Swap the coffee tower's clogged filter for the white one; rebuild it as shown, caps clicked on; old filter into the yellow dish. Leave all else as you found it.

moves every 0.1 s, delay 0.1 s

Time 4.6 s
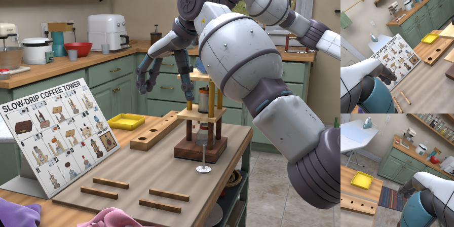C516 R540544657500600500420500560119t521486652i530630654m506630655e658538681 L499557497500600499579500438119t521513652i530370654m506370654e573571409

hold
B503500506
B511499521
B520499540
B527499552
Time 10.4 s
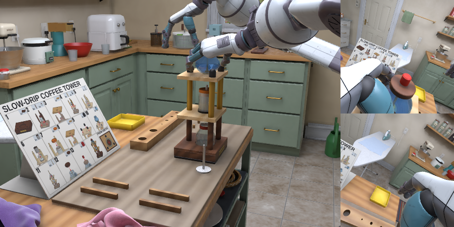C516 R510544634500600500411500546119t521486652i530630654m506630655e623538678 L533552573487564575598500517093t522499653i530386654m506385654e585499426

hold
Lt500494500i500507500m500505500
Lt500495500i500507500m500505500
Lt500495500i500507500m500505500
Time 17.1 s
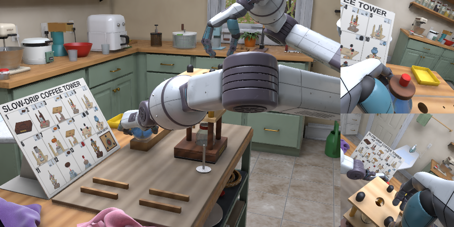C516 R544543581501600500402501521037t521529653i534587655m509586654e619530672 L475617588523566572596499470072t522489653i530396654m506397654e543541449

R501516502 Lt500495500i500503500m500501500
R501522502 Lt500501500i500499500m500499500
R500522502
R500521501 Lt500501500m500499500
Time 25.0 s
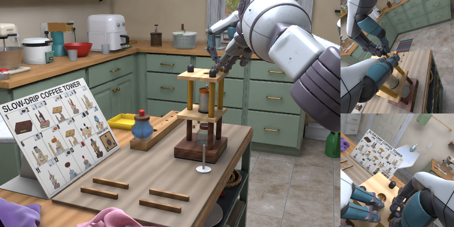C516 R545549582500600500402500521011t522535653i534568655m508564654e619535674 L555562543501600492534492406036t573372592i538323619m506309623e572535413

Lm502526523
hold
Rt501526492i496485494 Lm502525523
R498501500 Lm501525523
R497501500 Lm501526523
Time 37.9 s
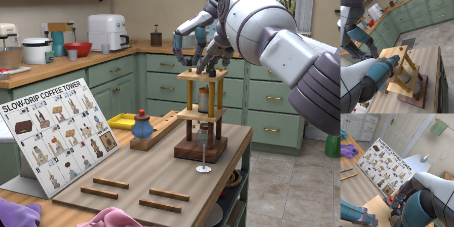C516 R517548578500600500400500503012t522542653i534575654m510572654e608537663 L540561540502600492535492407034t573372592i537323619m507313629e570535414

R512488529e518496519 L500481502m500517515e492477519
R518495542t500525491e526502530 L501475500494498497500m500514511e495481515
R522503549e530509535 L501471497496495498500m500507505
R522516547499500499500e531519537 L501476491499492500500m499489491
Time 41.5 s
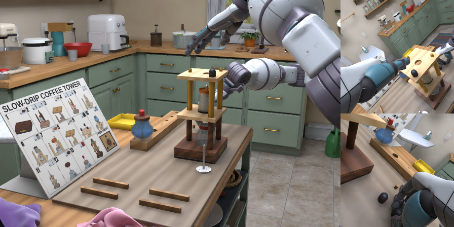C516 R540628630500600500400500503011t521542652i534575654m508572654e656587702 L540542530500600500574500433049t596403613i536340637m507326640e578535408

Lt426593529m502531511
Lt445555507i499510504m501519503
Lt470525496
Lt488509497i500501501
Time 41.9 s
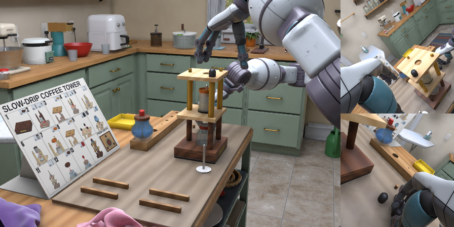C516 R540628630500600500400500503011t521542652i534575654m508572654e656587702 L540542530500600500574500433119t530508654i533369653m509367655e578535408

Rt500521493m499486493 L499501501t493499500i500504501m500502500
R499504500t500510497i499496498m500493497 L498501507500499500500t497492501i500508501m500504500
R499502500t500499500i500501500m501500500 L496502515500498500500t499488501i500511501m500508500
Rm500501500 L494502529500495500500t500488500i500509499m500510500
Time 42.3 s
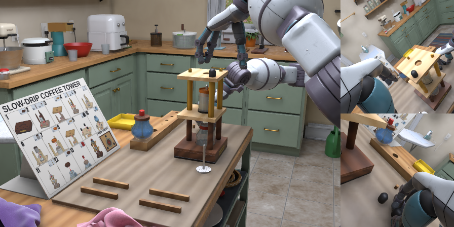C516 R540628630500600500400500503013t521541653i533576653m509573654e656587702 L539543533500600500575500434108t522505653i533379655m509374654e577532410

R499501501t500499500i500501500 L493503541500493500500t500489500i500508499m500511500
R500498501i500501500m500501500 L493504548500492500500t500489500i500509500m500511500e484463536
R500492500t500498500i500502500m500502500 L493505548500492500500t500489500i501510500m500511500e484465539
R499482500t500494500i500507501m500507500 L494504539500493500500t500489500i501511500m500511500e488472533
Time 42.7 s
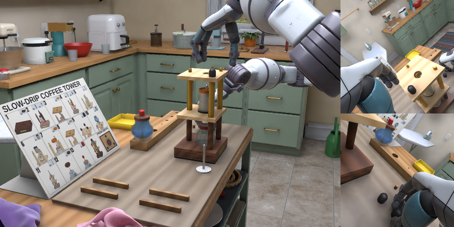C516 R540627630500600500400500503017t521539653i534578654m509575655e656587702 L536544551500600499582499443082t521491653i533390655m509387654e571518423

R500475499t500489500i500511501m500513500 L496502527501495501500t500489500i500511500m500511500
R500476499 L498501514501497501500t500490500i500511500m500511500
R500482499t500495500i500505500m501506500e499489501 Lt500491500i500511500m500511500
R500490500i500501500 Lt500492500i500511500m500511500
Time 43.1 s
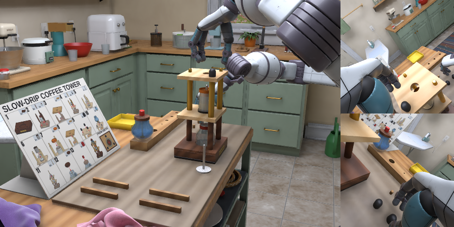C516 R540618630500600500400500503038t521529653i534588655m509587655e654582702 L535545558500600499585500447056t522479653i534404655m509401654e569512430

Ri500498500 Lt500492500i500505500m500511500
R500500500 Lt500498500i500505500m500505500
Ri500499500 Lt500498500i500503500m500505500
Li500502500m500501500
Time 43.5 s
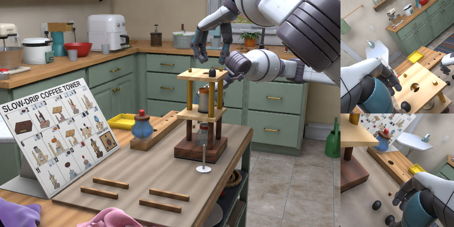C516 R540617630500600500400500503037t521530653i534586654m509587655e654582702 L535545558500600500585500447041t522473653i534412655m509411654e569512430

Lt500491498i499504499m500505499
Lt500499500i500501500m500501500
R501499499 L500499499t500496500i500503500m500502500
R502499499 Lt500503501i500499501m500499501
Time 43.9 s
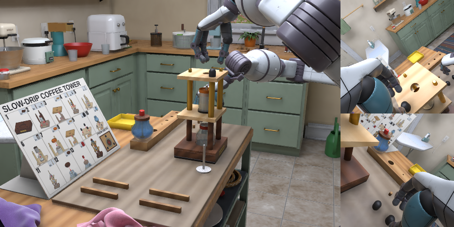C516 R540617630500600500400500503037t521530653i534587655m509587655e654582702 L535545558500600500585500447034t521469653i533414654m509414654e569512430

Lt500501500i500499500
hold
hold
L500509501
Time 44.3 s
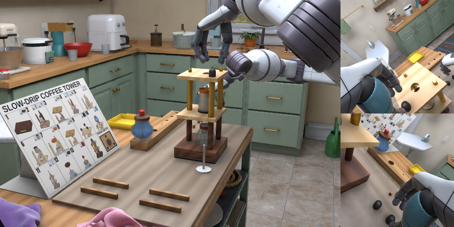C516 R540617630500600500400500503037t521530653i534587655m509587655e655581702 L535545558500600500585500447037t521470653i533413655m509413655e569512430

L500517502
L500522502
L499522501
L499520500
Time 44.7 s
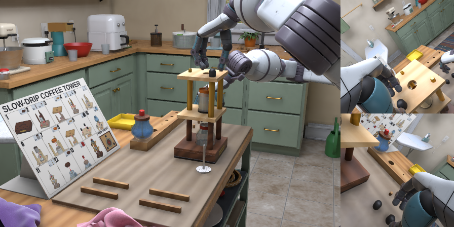C516 R540617630500600500400500503037t521530653i534587655m509587655e655581702 L535552558500600500585500447037t521471653i533413654m509413655e568514429

L500516500
L500509500
hold
L500505500
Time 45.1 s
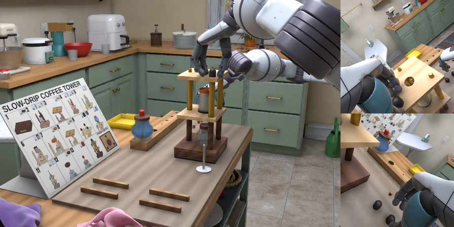C516 R540617630500600500400500503037t521530653i534587655m509587655e655581702 L535556558499600500585501447036t521471653i533414654m509414654e568515429

Le497504500
hold
hold
Rt501500500i500501500
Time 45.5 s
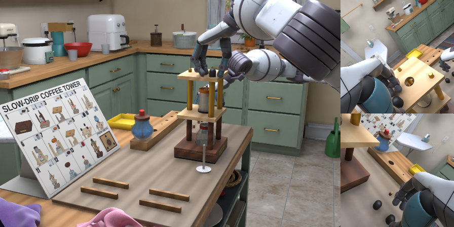C516 R540617630500600500400500503037t521530653i534587655m509587655e655581702 L535556558499600501585501447036t521471653i533414654m509414654e567516429

Rt519505501i501513501m500506502
Rt550530491i503543496m500532505
Rt563555473i503567483m499571494 Li501499501
Rt546573453i503572467m497587474
Rt505575444i501548470m497564472 Lm501498501
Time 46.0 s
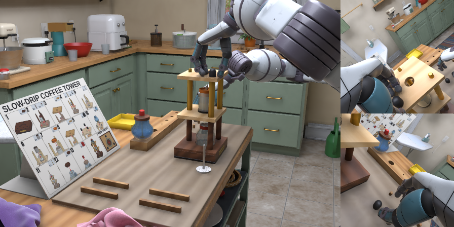C516 R540617630500600500400500503053t580566639i537641647m509638657e655581702 L535556558499600501585501447036t521471653i534414654m509414654e567516429

Rt491547462m498534476
Rt482524482i500508491m499512488
Rt489506499m499506493
R500499500t493503500i500502498 Lt500499500i500502500m500501500
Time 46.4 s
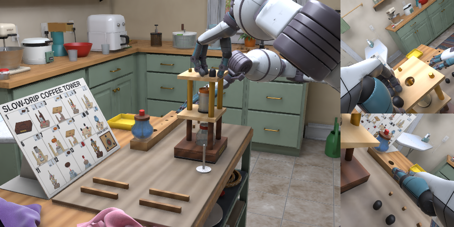C516 R540617630500600500400500503036t579625592i538675622m507687629e655581702 L535556558499600501585501447036t521471653i534414655m510413654e567516428

R500492499500499500500t497501500m500501499 Lt500496500i500506500m499505500
R501482497500498499500t499500500
R502468494501496498500 Lt500496500i500505500m500505500
R503457492501495498500e490476497 Lt500501500i500506500m500505500
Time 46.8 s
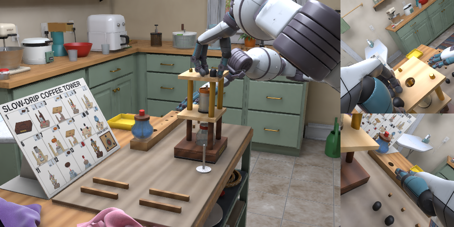C516 R541612629501600500400501501035t572628592i538677619m506690626e653578702 L535556559499600501585501447031t521469653i534417655m509418654e567516428

R504449491500494498500e491472497 Li499507500m500505500
R504446491500494498500t500501500e490472496 Lm500505500
R504446491500494497500e489472495 Li499508499m500505500
R504446491500494497500e487472493 Li500508499m500505500
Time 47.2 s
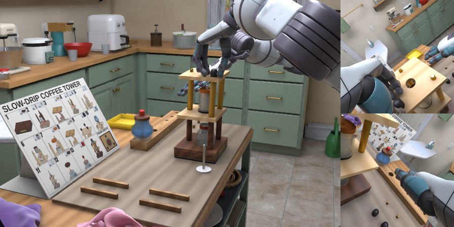C516 R543593626503600501400503494035t573628592i538677620m506689626e650570701 L535556559499600501585502447029t521471653i534420656m509423655e567516428

R504446490501494497500t500500499e487471492 Li500508499m500505500
R504446490501494498500e487471491 Li500508499m500505500
R505446489500494497500t499500500e487471490 Li499508499m500505500
R506448487500493497500e486471489 Li499508499m500505500
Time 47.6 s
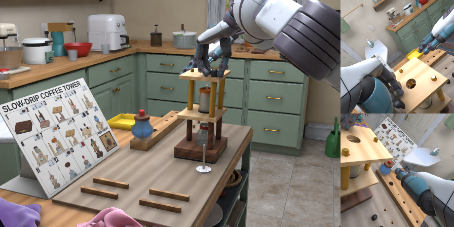C516 R545568622506600502401506484035t573628591i538677620m506689626e644555697 L535556559499600501585502447024t521472653i534426656m509430655e567517429

R509451480501493497500 Li499508499m500505500
R513456473501493497500 Li500508499
R518466465500493497500 Lt501487498i499507498m500503498
R522475459500492497500 Lt502476494i498510495m499507495
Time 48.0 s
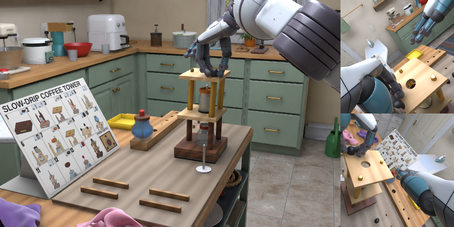C516 R550548612510599504404511474035t572628592i538677620m506689626e638544691 L535556559499600501585502447019t521472653i534431656m509435655e567516429

R524486455501492497500e486482486 Lt503468491i496513493m499510493
R525494453501493497500e486482485 Lt502473492i497510495m498513493
R526500451500493497500 Lt501474492i497512496m498514493
R525504453500492496500 Li498512496
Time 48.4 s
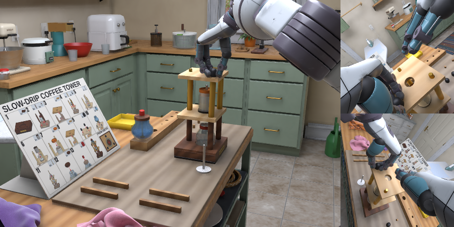C516 R561543594513599507408514464035t572628592i538677620m506689626e632537685 L535556558500600500585500447010t522465652i533434653m508435653e567516429

R519514462500494497500
R513523473500496498500
R507529487
R502530497e501515506 L500504500
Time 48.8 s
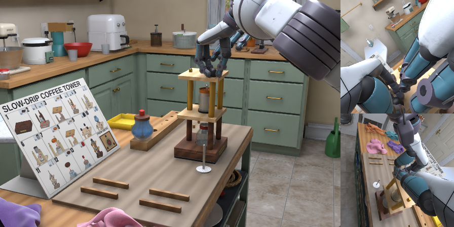C516 R569549579515598509412517457035t572628592i538677620m506689626e626539682 L535556558500600500585501447009t523465652i533434654m506435653e567516429

R501527501e504514508 L500502500
R502523502e503513506 L501500500t499475492
R502519501e503512506 L501499499
R502519501e501511504
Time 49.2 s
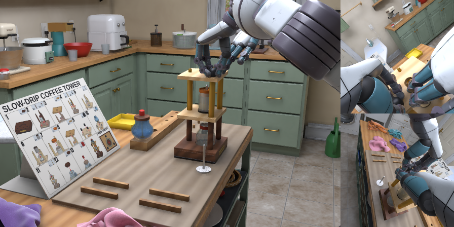C516 R570559579514599507411515457037t572628592i538677620m506693621e628544685 L535556558500600500585500447009t522464652i533434654m506435653e567516429

R500515501m500495506e498506500
Rm500495507e497502499 L499501501
Rm501494509
R498507500502500493500m501492511
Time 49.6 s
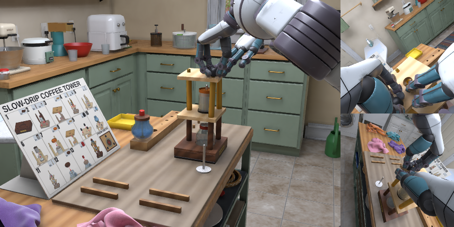C516 R570562579510599506411511456039t572628592i538677620m506697616e630546687 L535556558500600500585500447009t522464652i533434654m506435654e567516429

R499507500m501491512
Rm501487516
Lt499476492m501514492
hold
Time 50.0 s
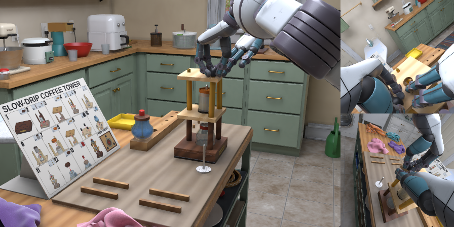C516 R570562579509599505411511457039t572628592i538677620m506697616e630546687 L535556558500600500585500447009t522464652i533434654m506435654e567516429

Rm501486516
R499508501m501485516
Rm502484517 Lt498475493i498510496m498513494
hold
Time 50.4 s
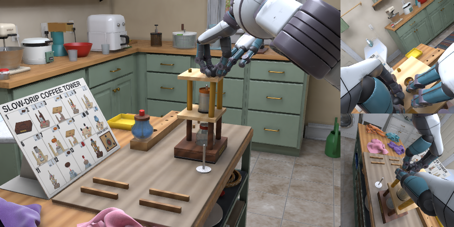C516 R570561579509599505411510456038t572628592i538677620m506694619e630546687 L535556558500600500585500447010t522465652i534435654m509434654e567516429

Rm501485517 Lm498515492
Rm501484518 Lt499476492i497510496m499517491
Ri500501499m501483518
Rm501482519
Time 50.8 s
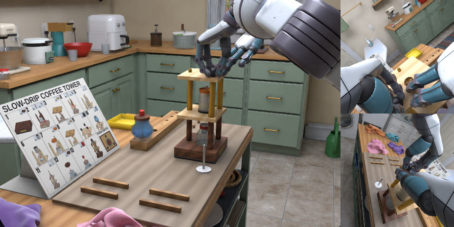C516 R570561579509600505411510456038t572628592i538677620m506694619e630546687 L535556558500600500585500447006t520462652i534434654m503436653e567515429

Ri499500500m502481520 Lt501478493i496515494m504515492
Ri500499501m502481521
Rm502480521 L498499500t500480494i496515494
Rm502478522 L499497500t498485496i496511496m502511494
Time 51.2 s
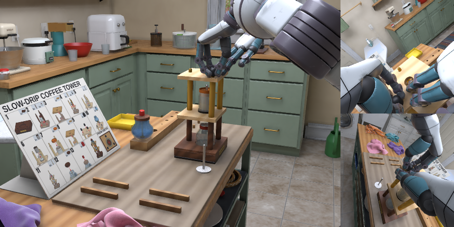C516 R569561579508600505410510457037t572628592i537677619m506693621e630546687 L535556558500600500585500447006t520461652i535433655m506436654e567516429

Rm502477523 L499496501
Rm502476523 L499496501t497485496i495514495m500509495
Rm502476522 L499497501t500481494i495516493
Rm501477521 L499497501t501483495i496515494m499506497
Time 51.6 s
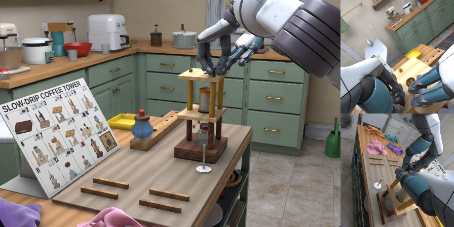C516 R569561579507600505410508457036t572628592i538677620m507691624e631546687 L535554558500600500585500447006t516463652i535432656m509441652e568515429

L499498501t505484496
Rm501477521 L499498501
L499498500
Rm500477521 L498497500t506483496m499503499
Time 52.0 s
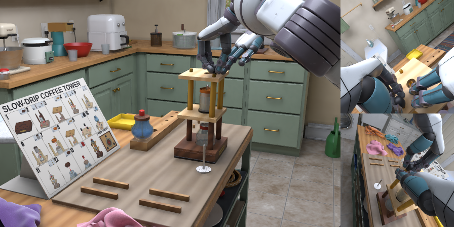C516 R569561579507600504410508456035t572628592i538677620m507690625e631546687 L535553558500600500585500447006t516463652i535433655m509441652e568514429

L498496500
L499495501
Rm501476521 L499496501
Rm501476521 Lt507483495i496515494
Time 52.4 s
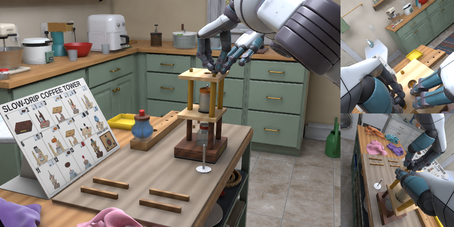C516 R569561579507600504410508456035t572628592i538677620m506690625e631546687 L535551558500600500585500447005t516463652i535432655m508441652e568513429

hold
hold
Lt508483496i495515494
hold
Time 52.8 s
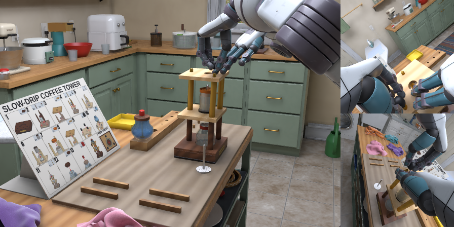C516 R569560579506600504410508456035t572628592i538677620m506689626e631546687 L535550558500600500585500447005t517463652i536432655m508441652e568513429

hold
L498502501t508482495i495517493m500502499
Rm500477519
hold
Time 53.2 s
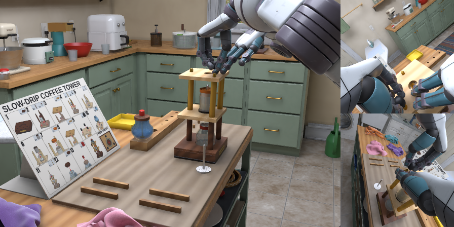C516 R569560579506600504410508456035t572628592i538677620m506689626e631546687 L535550558500600500585500447006t518463653i535432655m508442652e568513429

Rm500478519
Rm501477520
R500509502 L498497501
R499501501 L498489501t509482496m500501500
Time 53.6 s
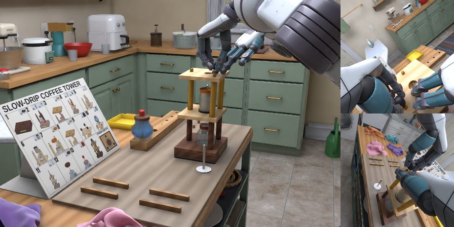C516 R569560579506600504410508456034t572628592i538677620m506688627e631546687 L535550558500600500585500447006t518463652i535432655m508442652e568513430

R498492500 L495486497e501501499
R498483500 L487494486500501500500
R495477500503501492500m500485512 L477507474500502499500t509481494i495518492
R490475498502504494500m500495504 L469517465500502500500
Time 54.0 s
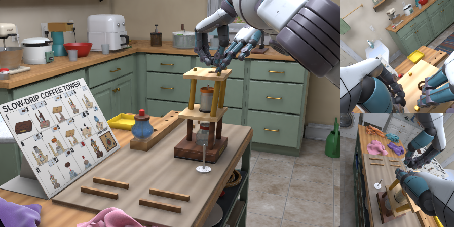C516 R569554579511599506411512456026t572628592i538677620m507671642e629543685 L532547555500600500584500446006t519463653i535432656m508442652e568515428

R482478498501508497500m499512491e492478486 L467525463500503500500t509479493i494520491
R472487499501514499500m499520483e492478485 L468533467500503500500t509477493i493522491m500503499
R465495500501518501500e490483485 L470539475500503500500t509474492i493523490m499504498
R461499500501520502500m500510490 L473546483500503500500
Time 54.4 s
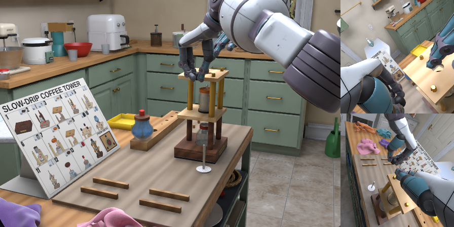C516 R558547578515599504405516474033t572628592i538677620m506685631e624533678 L517560540500600500581500442006t521463653i532430656m508443652e570532416

R460500500500520503500m500504495 L476549490500503500500m500501499
R461500500500519504500 L480553495500503501500i499523490e497525493
R461499500501519504500 L483554500500503501500e495522497
R461500499501519504500 L485554503500503501500t506473491m500498501e495518498
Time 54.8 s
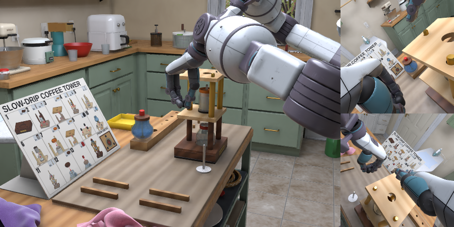C516 R542547578513599501401513501035t572628592i538677620m506689626e618529670 L508582537500600500579500438006t522463653i530429656m508444651e569542413

R461500499500520504500 L485554504500503500500t505474491i499525489e494513501
R461500500500520504500 L484554504500503500500e493513502
R464500500501518504500 L485554504501503500500
R470500499501514504500 L486553505501503501500t509477493i489522490m499506496
